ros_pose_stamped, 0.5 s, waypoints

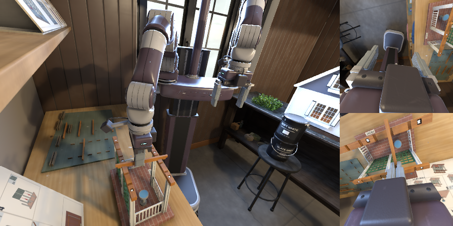R 533 -316 1080, -1 0 -100, 97 24 -2, 5. L 414 0 1243, 0 0 -100, 0 -100 0, 94. Base. Camera 900 -308 1448, -87 17 -46, 14 98 11
right_pose: {position: {x: 0.5334, y: -0.3164, z: 1.0796}, orientation: {x: -0.618, y: -0.786, z: 0.006, w: 0.004}}
right_gripper: {position: 0.0053}
left_pose: {position: {x: 0.4143, y: 0.0001, z: 1.2433}, orientation: {x: -1.000, y: 0.000, z: 0.000, w: 0.001}}
left_gripper: {position: 0.0940}
base: {forward: 0.0000, left: 0.0000, turn_left: 0.000}

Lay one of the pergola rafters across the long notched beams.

right_pose: {position: {x: 0.5643, y: -0.3057, z: 1.0792}, orientation: {x: -0.574, y: -0.819, z: 0.001, w: 0.002}}
right_gripper: {position: 0.0003}
left_pose: {position: {x: 0.4142, y: 0.0000, z: 1.2433}, orientation: {x: -1.000, y: 0.000, z: 0.001, w: 0.001}}
base: {forward: 0.0002, left: 0.0001, turn_left: 0.000}
